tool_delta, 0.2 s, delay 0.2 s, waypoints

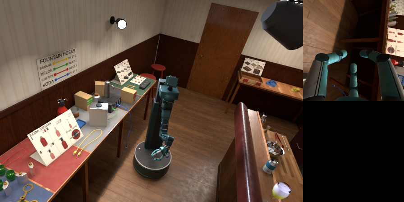R 257 1431 1254, -80 51 -32, -60 -64 48, 39, tips 0 -28 152, 24 14 152, -24 14 152. Base. Camera 2223, 9 53 84, 99 -16 0

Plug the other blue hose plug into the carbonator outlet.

R476473522499500501500t500500500i499500500m500500500 B500500500
